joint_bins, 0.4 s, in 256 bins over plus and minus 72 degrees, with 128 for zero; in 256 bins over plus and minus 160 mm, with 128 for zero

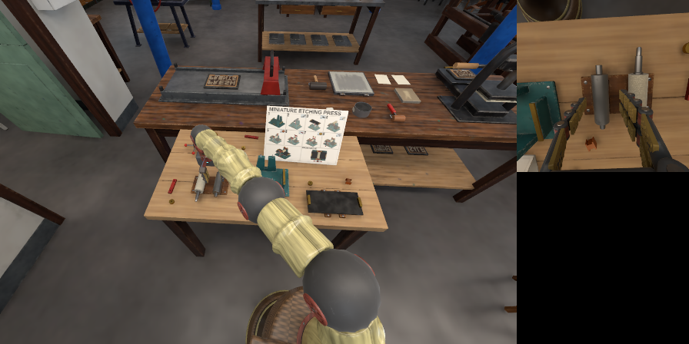R joints -47 34 58 19 0 69 37, 549 551 96, 0 0 -100, -17 99 0, 64. Torso joints 278. Base. Head 13 53. Camera 50 216 900, 58 13 -80, 23 -97 0

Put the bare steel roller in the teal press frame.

130 138 124 126 128 125 125 123 128 128 128 128 128 128
